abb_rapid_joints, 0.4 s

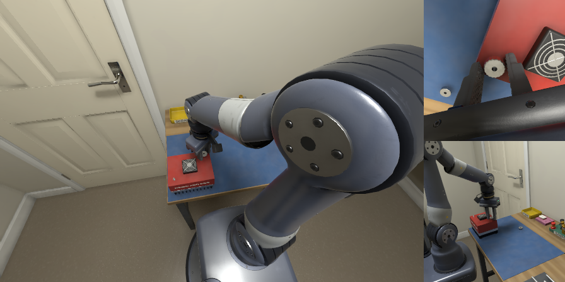R joints -22 10 110 0 60 -18, 347 114 107, 0 -1 -100, -65 76 0, 31. Torso joints 408. Base. Camera 14 141 624, 60 -10 -80, -17 -99 0
MoveAbsJ [-21.8,9.9,110.3,-0.3,59.9,-18.3], vmax, fine, tool0;
g_MoveTo 31.4;
Set_torso [408.2];
Set_base [0.0,0.0,0.0];

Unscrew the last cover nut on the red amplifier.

MoveAbsJ [-21.9,9.9,110.2,-0.6,59.9,37.8], vmax, fine, tool0;
